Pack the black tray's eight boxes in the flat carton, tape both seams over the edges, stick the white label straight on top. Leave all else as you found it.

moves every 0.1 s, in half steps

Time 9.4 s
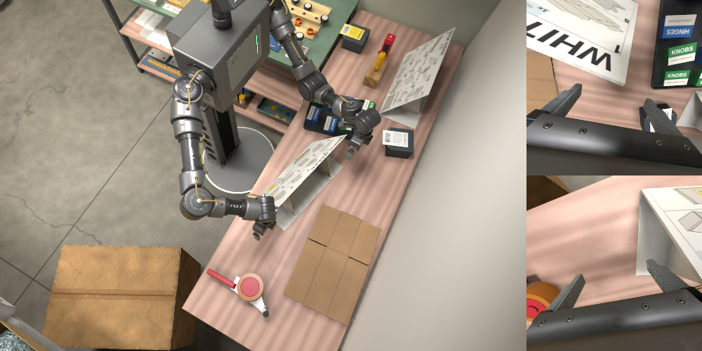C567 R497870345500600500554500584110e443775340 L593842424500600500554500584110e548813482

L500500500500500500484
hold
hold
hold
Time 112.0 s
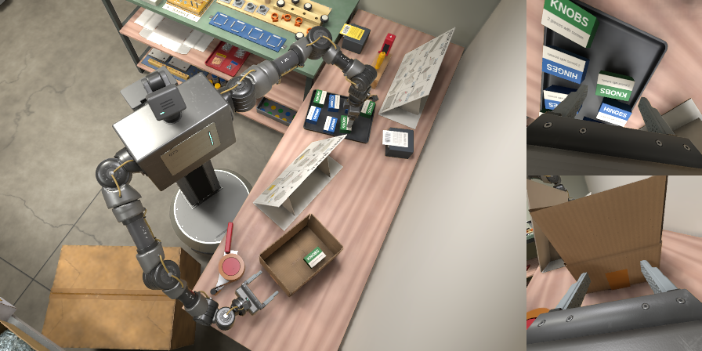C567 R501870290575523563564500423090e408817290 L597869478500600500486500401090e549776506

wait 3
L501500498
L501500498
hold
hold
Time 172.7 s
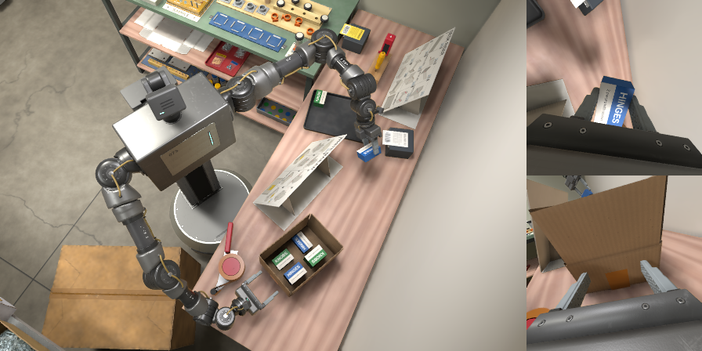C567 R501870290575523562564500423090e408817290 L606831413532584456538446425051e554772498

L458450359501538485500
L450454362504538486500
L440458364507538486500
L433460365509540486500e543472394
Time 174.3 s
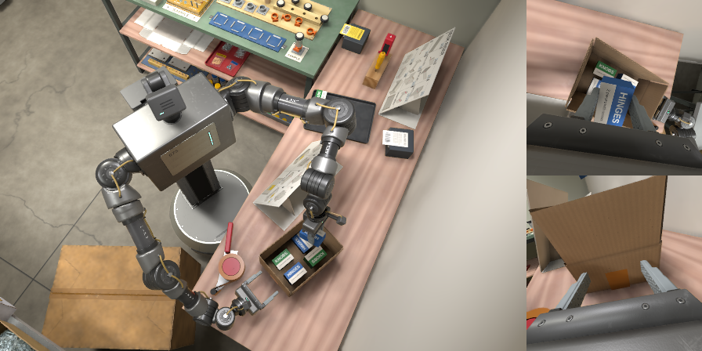C567 R501870290575523563564500423090e408817289 L541822322506595470439479423051e559748403

L391566431535534501500e401494349
L398582441539532503500
L410600456536526504500
L429612467531522504500
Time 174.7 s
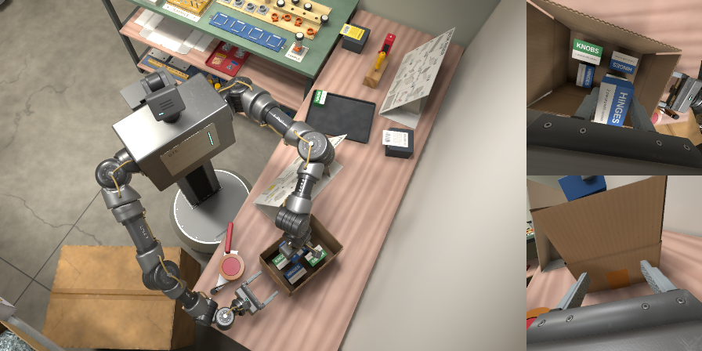C567 R501870289575523562564500423090e408817289 L524836312501600491426494433051e539751376

L456624481519514502500
L478628494509506500500
L490624506
L491612514500500500500
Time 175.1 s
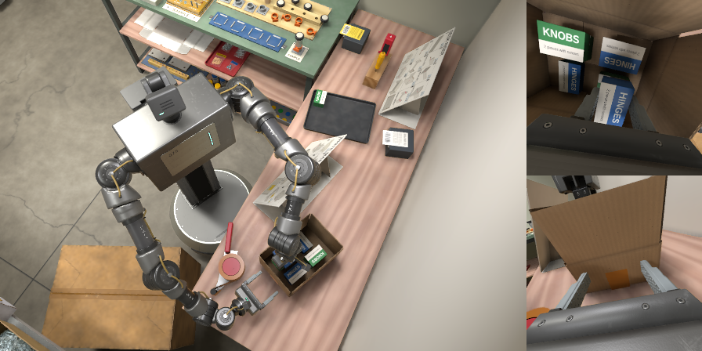C567 R501870290575523562564500423090e408817289 L518863310500600500422500437051e530767366

L491586514
L493562510
L496536505
L498522504500500500511
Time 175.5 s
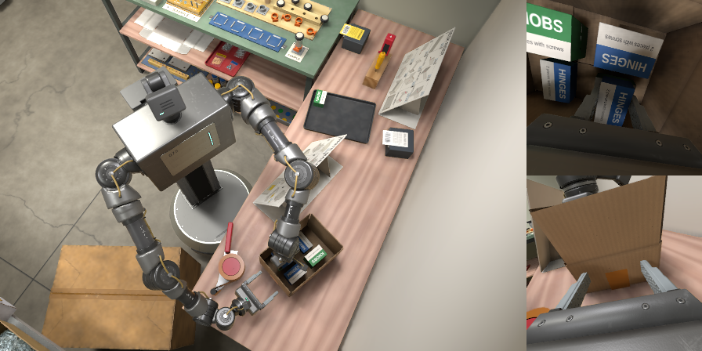C567 R501870289575523563564500423090e408817289 L517874312500600500422500437051e529777365

hold
hold
L500500500
hold
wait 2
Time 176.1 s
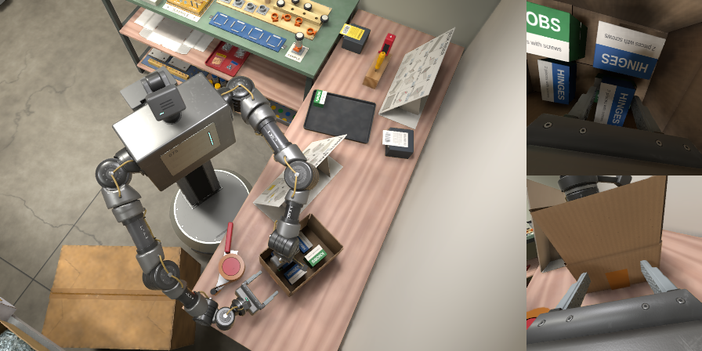C567 R501870290575523563564500423090e408817289 L517875312500600500422500437062e529778365

L501446498
L504392497
L513354495498498499500
L525360503499498497500
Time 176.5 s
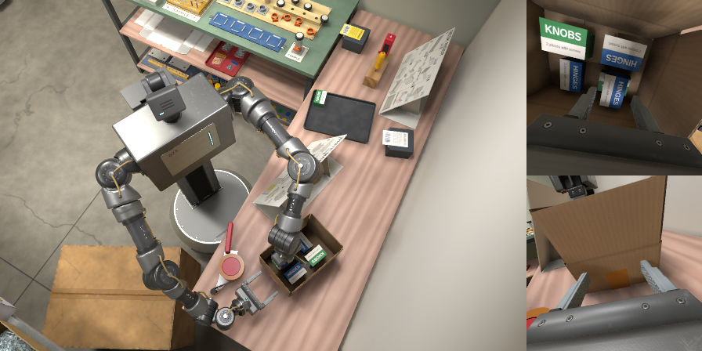C567 R501870289575523563564500423090e408817289 L518859312500600499422500437062e532767367

L556380517497494492500e524402533
L588402535497492488500e538408551
L613424556494490484500
L623436571492490483500
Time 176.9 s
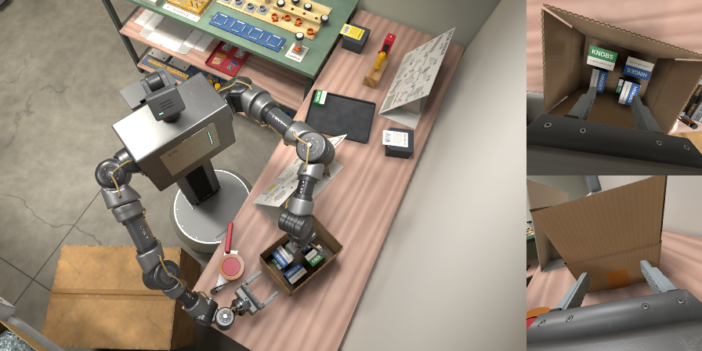C567 R501870289575523563564500423090e408817290 L534838318509600496426504433062e538750376

L625450587491488481500
L619460598491490481500
L615468607490490480500
L611474612489492481500e564474627
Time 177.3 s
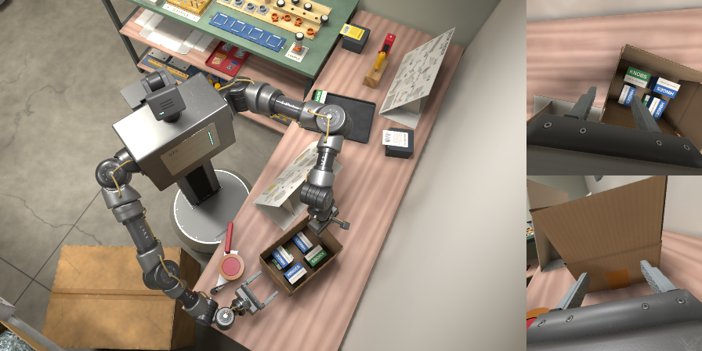C567 R501870290575523563564500423090e408817290 L557831337522597490431508428062e553744396

L606480618491492482500
L600484620490492484500
L597490627490492484500
L592494629490492484500
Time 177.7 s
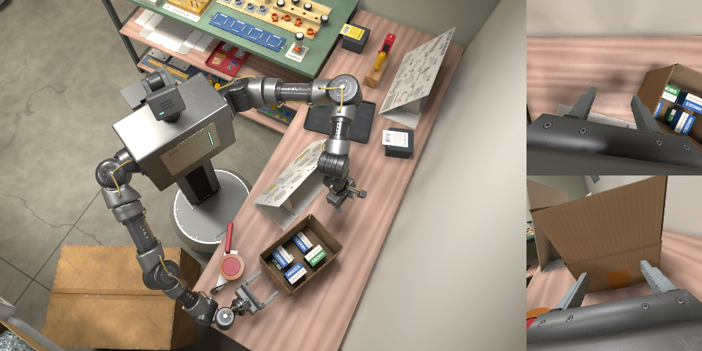C567 R501870290575523563564500423090e408817290 L577828359532593485436510424062e564742422

L588498632491492487500
L585500635491492487508
L577502636490494489500
L574506639490494489518
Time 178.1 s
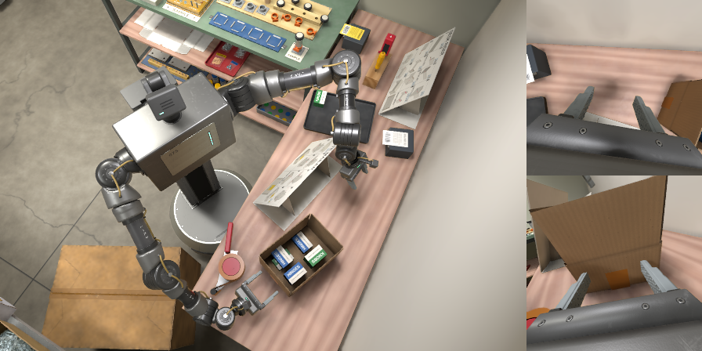C567 R501870290575523563564500423090e408817290 L593828385540589480440509421077e568749452

L570508642492494489500
L566512646492492489511
L558514644493492492500
L553520646492492494500
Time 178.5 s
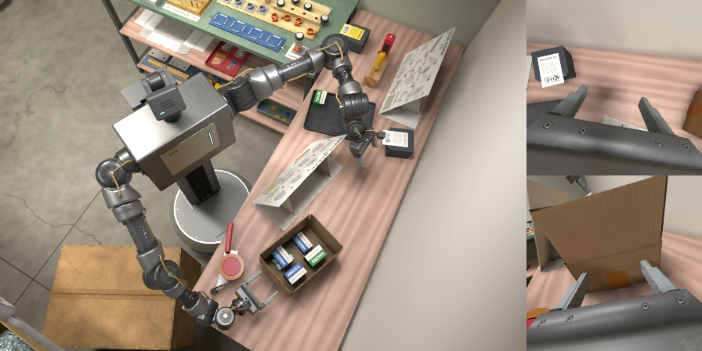C567 R501870290575523563564500423090e408817290 L604830408546586478444508418091e563763483

L545522647493492497500
L538526653494492499500
L528530652494492499500
L520532651495492502500e415568586
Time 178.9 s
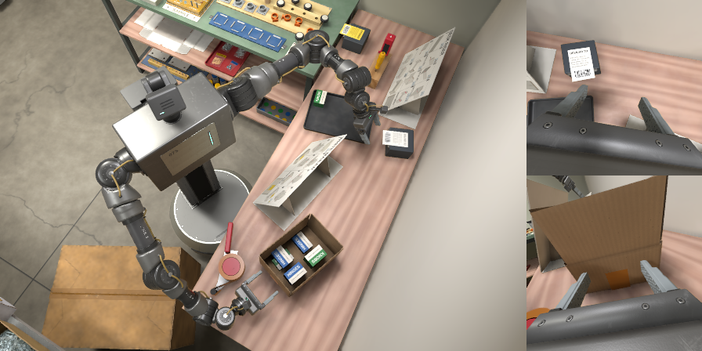C567 R501870290575523563564500423090e408817290 L612836440547585475448504415091e549780505

L509538650497492505500e418542576
L498538649500490509500e426522563
L482546651501490512500e429508557
L469548647502490514500e435500549
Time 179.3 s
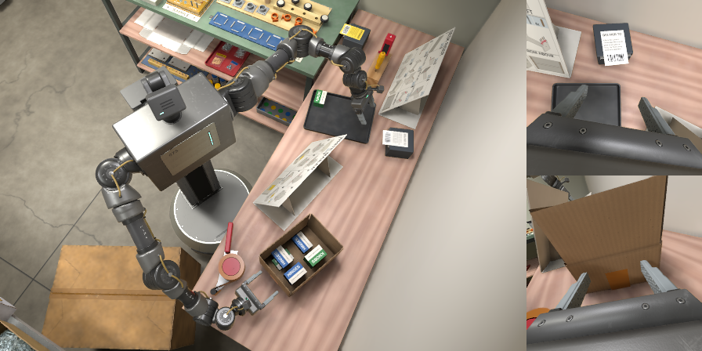C567 R501870290575523563564500423090e408817290 L611844468543587477453500412091e534787518

L451552641505490518500e437496544
L435556633507488523500e445482538
L419558621510488527500
L402560613511486532500e460460528
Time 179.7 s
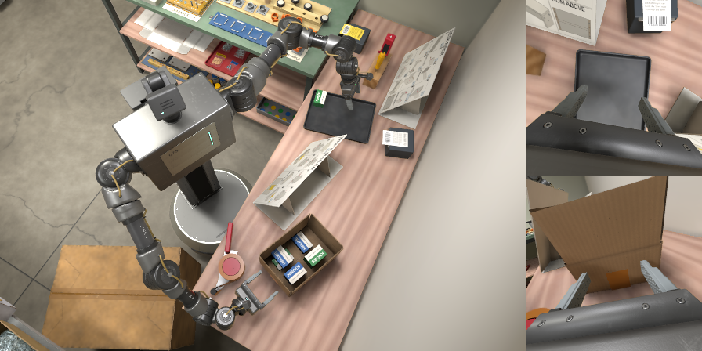C567 R501870290575523563564500423090e408817289 L601853491533593483459498409091e523784526

L387558599514486535500e460462523
L375558591515486538500e474452519
L368560584517488539500
L373556577515488538500
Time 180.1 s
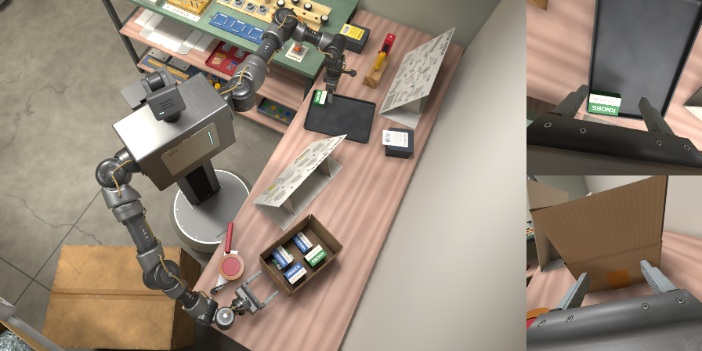C567 R501870290575523563564500423090e408817290 L576866511508600496468499405091e517776530

L414536550510492525500
L462516524506496511500
hold
hold
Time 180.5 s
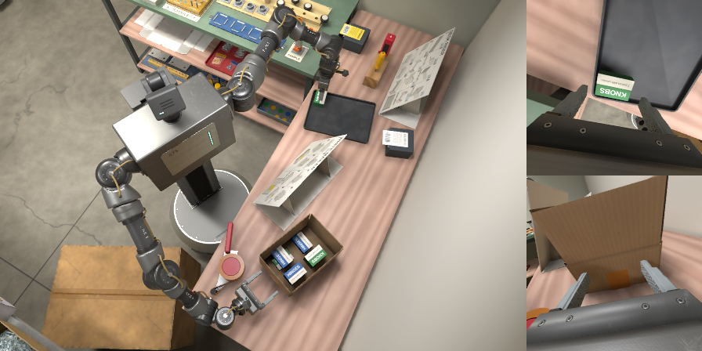C567 R501870290575523563564500423090e408817289 L568869516500600500471500404091e515775531

hold
hold
L498528499
L497558501
